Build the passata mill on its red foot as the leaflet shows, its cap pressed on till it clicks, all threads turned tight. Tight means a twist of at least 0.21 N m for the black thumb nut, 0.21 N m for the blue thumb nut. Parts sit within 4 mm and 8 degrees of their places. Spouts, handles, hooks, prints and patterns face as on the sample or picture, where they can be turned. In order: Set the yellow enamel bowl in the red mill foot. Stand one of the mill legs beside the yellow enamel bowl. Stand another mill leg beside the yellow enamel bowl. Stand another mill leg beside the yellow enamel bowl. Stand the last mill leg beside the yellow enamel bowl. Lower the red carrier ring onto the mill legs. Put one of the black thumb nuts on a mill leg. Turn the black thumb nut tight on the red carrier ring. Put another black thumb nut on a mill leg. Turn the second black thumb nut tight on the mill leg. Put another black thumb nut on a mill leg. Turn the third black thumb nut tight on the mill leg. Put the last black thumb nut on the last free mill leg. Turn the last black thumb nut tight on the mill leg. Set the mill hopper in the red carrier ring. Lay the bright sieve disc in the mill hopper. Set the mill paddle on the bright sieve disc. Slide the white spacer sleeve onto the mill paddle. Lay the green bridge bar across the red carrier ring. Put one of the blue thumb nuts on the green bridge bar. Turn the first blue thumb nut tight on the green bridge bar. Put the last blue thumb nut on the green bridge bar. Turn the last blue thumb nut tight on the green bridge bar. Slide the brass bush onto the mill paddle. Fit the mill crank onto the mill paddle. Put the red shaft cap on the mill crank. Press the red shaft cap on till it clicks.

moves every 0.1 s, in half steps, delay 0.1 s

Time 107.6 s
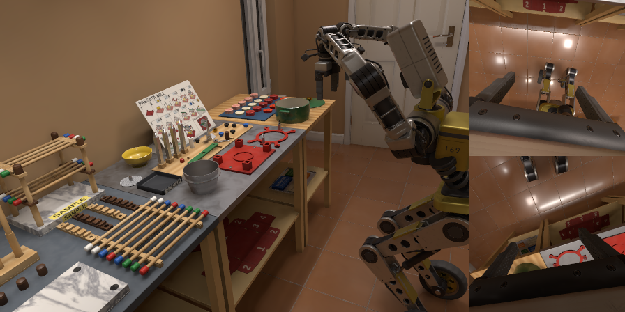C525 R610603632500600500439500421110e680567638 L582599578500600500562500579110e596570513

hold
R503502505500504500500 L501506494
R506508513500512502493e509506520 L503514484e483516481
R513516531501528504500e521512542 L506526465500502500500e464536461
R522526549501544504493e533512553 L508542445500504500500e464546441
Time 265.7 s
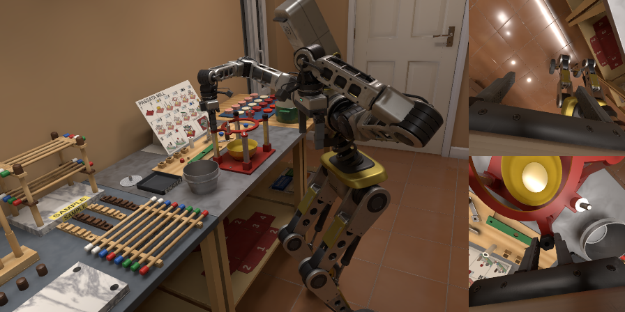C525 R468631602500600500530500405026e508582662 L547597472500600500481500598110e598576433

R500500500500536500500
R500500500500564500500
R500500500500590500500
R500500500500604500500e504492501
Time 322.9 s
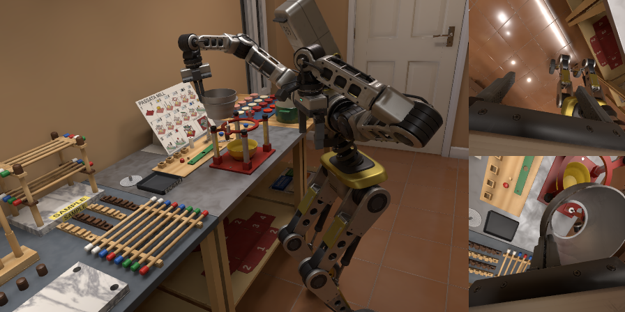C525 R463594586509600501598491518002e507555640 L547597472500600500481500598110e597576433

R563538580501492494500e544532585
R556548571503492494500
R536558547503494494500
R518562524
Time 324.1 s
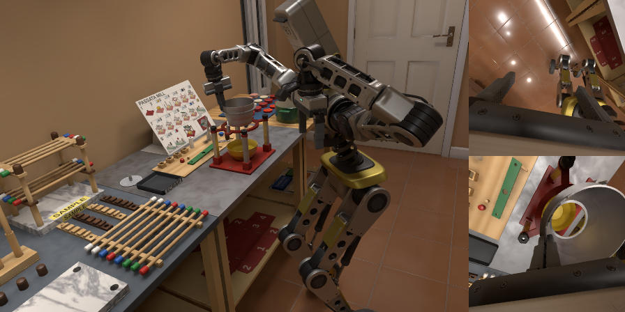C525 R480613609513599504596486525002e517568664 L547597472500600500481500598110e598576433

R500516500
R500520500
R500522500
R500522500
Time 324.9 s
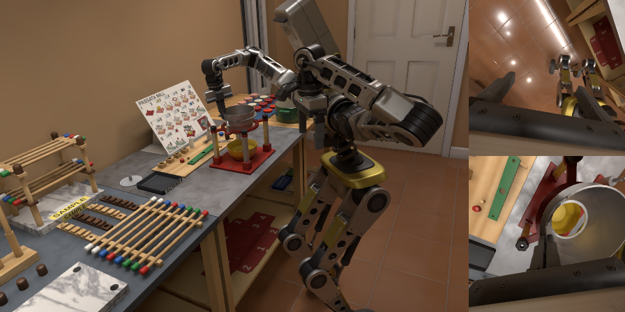C525 R480623609513599504596487525002e516572665 L547597472500600500481500598110e597576433

R502532500
R500522500
R500516500
R500508500e497512504
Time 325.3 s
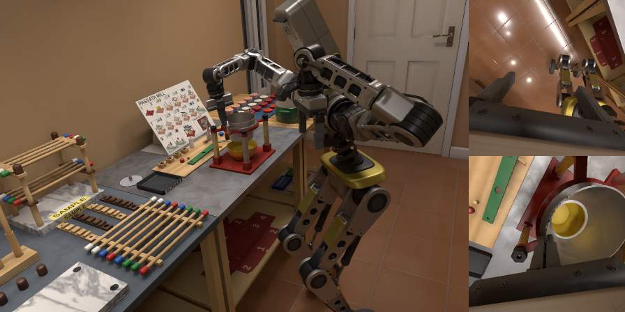C525 R480631609513599504596487525002e515575666 L547597472500600500481500598110e597576433

Re498508502
hold
hold
R502506500500500498516
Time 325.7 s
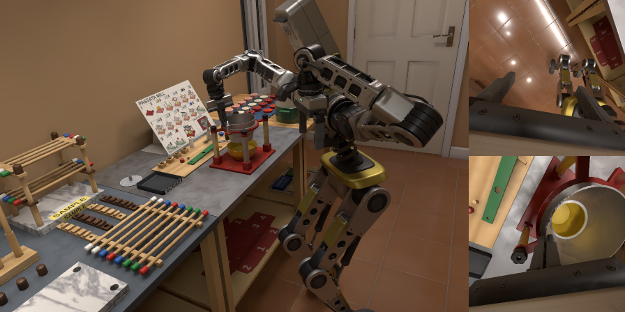C525 R480631609513599504596487525002e515576666 L547597472500600500481500598110e597576433

hold
R500504500
hold
hold
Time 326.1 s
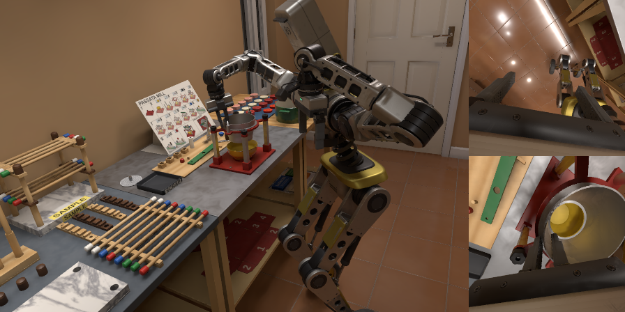C525 R481632609513599504596486525017e515576666 L547597472500600500481500598110e598576433

hold
R498492500
R498474500500500500508
R500448500
R500432500500500500504
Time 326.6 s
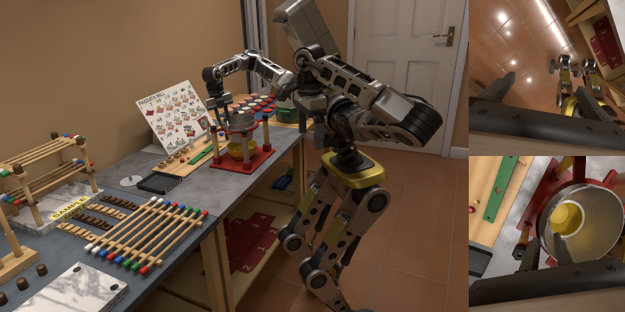C525 R480628609513599504596486525025e515575666 L547597472500600500481500598110e597576433

R500442500
R500462500
R500482500
hold
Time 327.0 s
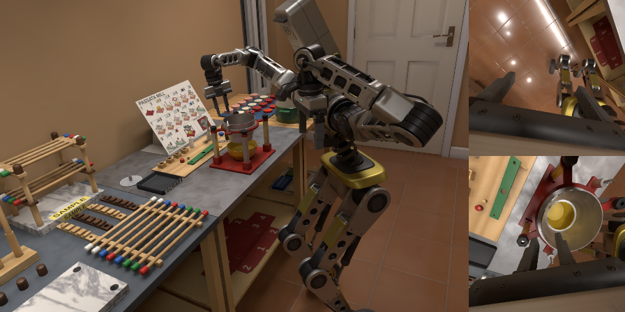C525 R480617609513599504596486525030e515572665 L547597472500600500481500598110e597576433

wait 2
R500500500
B500500502
B500500510
B500500522
B500500534
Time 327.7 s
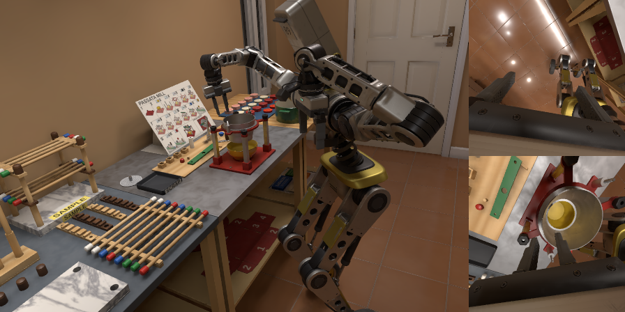C525 R480616608513599504595486526030e514572664 L548597472500600500480500598110e599576433

R500500498 B500500543
L502500498 B500500552
B500500560
B500500567
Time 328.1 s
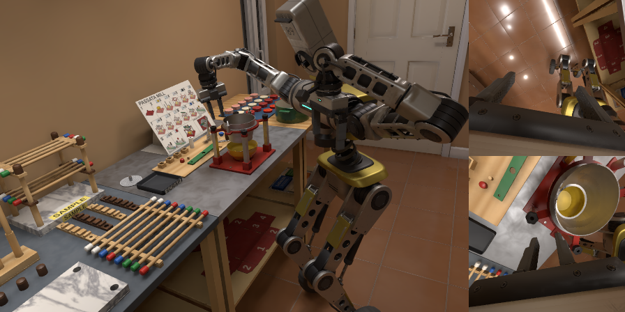C525 R474616594513599506591486538030e501571653 L560597468500600500468500595110e615576436

B500500572
R500500498 B500500575
B500500576
B500500576
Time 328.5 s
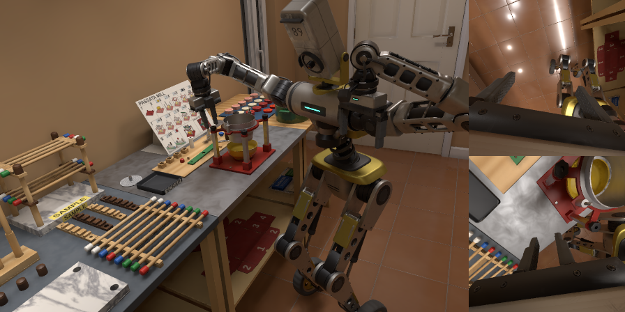C525 R470616568511599508581486557030e483571633 L581597464500600500448500585110e642576446

B500500574
B500500570
B500500564
B500500557
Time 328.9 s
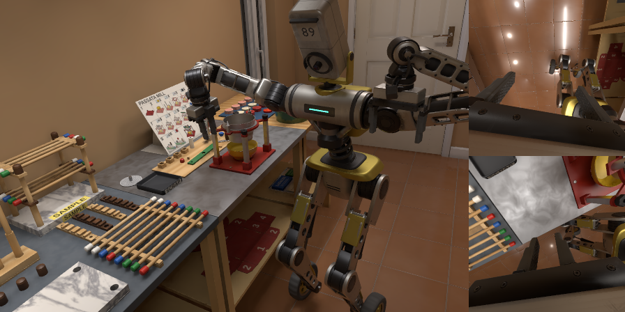C525 R471616545509599511567486573030e469571607 L601597465500600500431500573110e666576462

R498500502 B500500549
B500500540
B500500529
L498500500 B500500518
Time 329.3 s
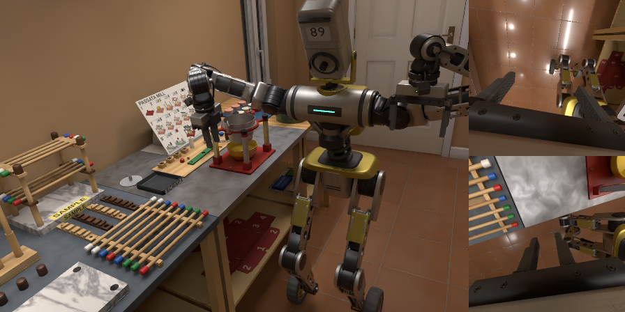C525 R475616524507599512553486584030e463571589 L618597470500600500419500559110e681576476

R500500502 B501500507
L498500500 B507500501
B520500499
R498502498 B534500499
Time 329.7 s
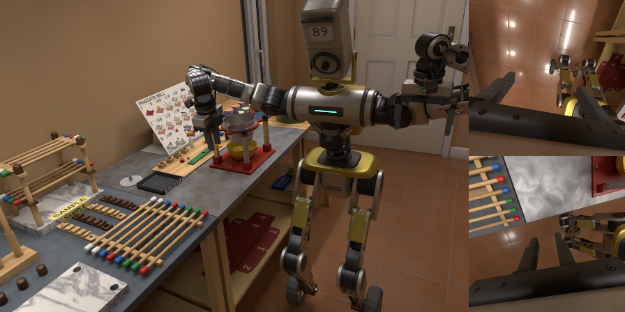C525 R476616520507599512550486585030e462572584 L620597471500600500417500556110e683576478

B545500500
B553500500
B558500500
B560500500
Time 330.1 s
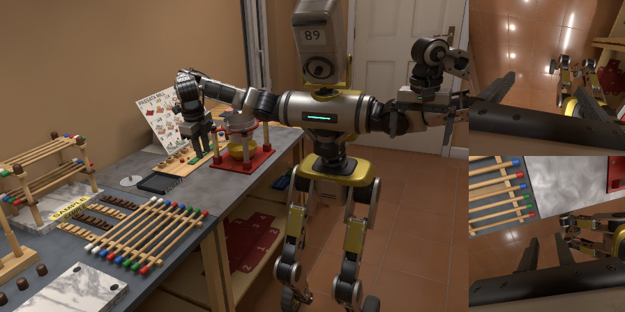C525 R467616504507599512550486585030e452572568 L610597454500600500418500557110e673576461

B557500500
B551500500
B541500500
B529500500
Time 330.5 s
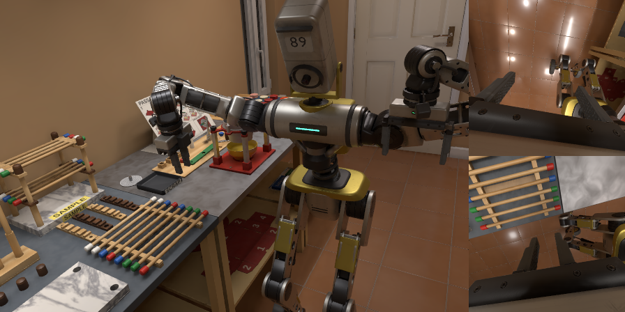C525 R454617482507599512550486585030e440572546 L597597431500600500418500557110e661576439

B516500500
hold
hold
hold
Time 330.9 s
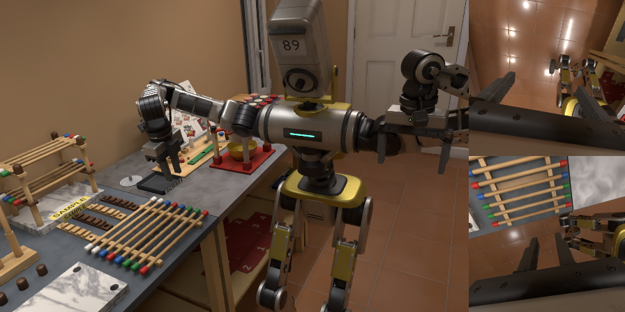C525 R449617474507599512550486585030e435572538 L593597424500600500418500557110e656576432

hold
hold
hold
hold
Re494512497
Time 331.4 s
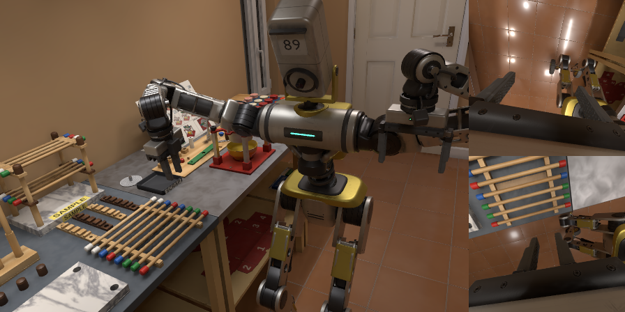C525 R450616475507599512550486585030e436572539 L593597425500600500418500557110e656576432

Re491524494
Re489530494
Re489530492
Re491526492
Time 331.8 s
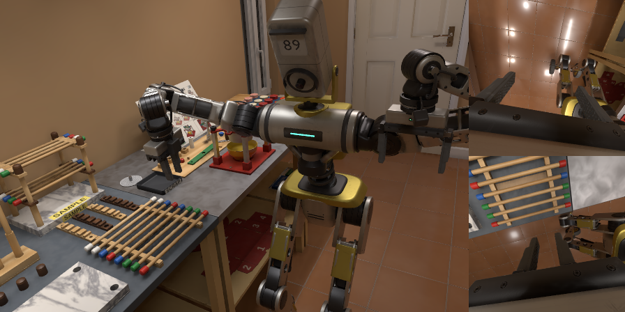C525 R450616475507599512550486585030e434576538 L593597424500600500418500557110e656576432

Re491528492
Re492528488
hold
hold
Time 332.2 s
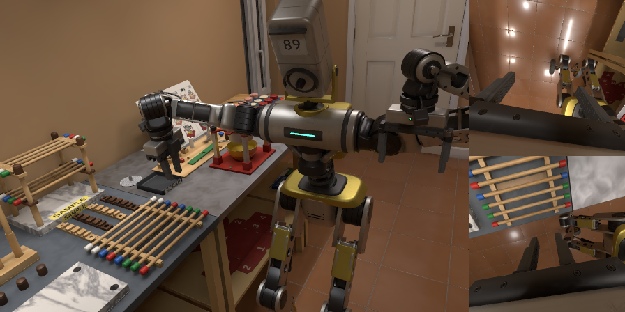C525 R450616475507599512550486585030e432582536 L593597424500600500418500557110e656576432

hold
R500498500 L500498500
R500488500e500492500 L500488500e500488500
R500472500e500474498 L500472500e500472500
R500460500e500462498 L500460500e500460500
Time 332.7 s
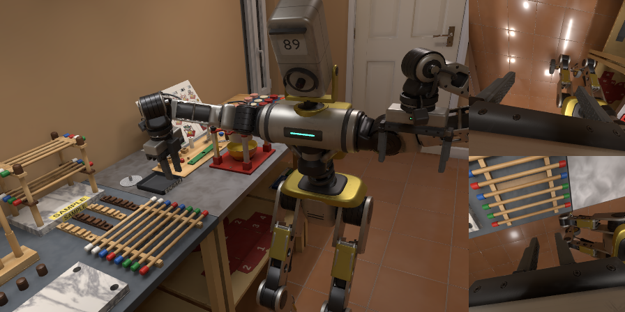C525 R450615475507599512550486585030e432582536 L593596424500600500418500557110e656575432

R500452500e500456498 L500452500e498454500
R500452500e500456498 L500450500e498454500
R500456500e500458500 L500456500e500458500
R500466500e500462502 L500466500e502464500
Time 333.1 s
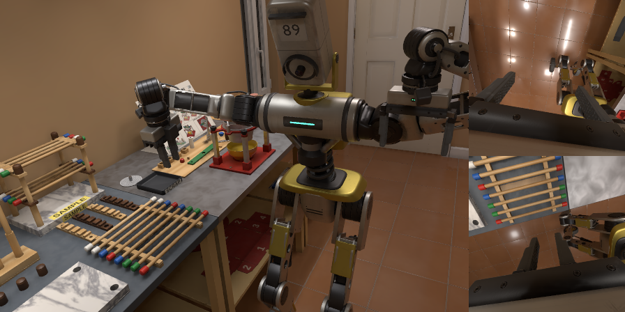C525 R450605475507599512550486585030e432573535 L593585424500600500418500557110e656565432

R500480500e500472502 L500482500e504476501
hold
hold
hold
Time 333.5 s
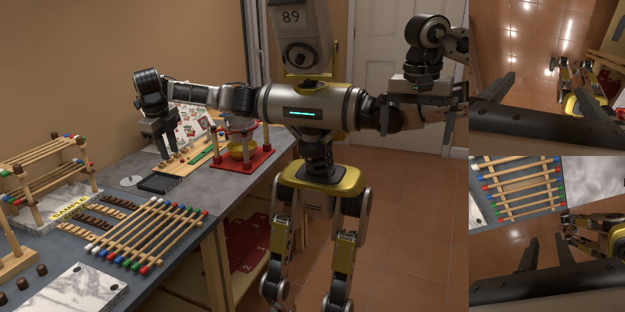C525 R450600475507599512550486585030e432567536 L593581424500600500418500557110e656559432

L500498500
hold
R499502508
R495508517500502500500
